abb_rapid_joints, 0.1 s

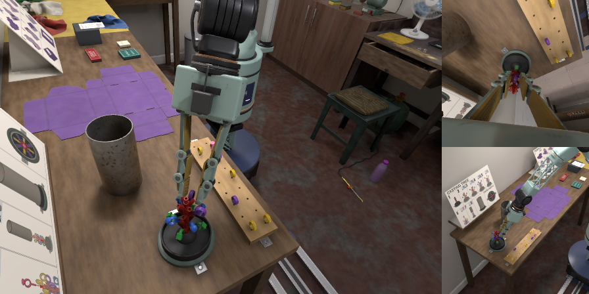R joints 37 34 107 -14 15 -159, 717 -545 141, 30 -31 -90, 71 70 0, 26. Torso joints 33. Base. Camera 1030 -699 579, -61 42 -67, 49 87 8
MoveAbsJ [37.0,33.5,106.7,-14.2,14.8,-158.8], vmax, fine, tool0;
g_MoveTo 26.3;
Set_torso [33.0];
Set_base [0.0,0.0,0.0];

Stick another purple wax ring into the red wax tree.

MoveAbsJ [37.0,32.9,107.3,-14.4,14.8,-158.6], vmax, fine, tool0;
g_MoveTo 26.2;
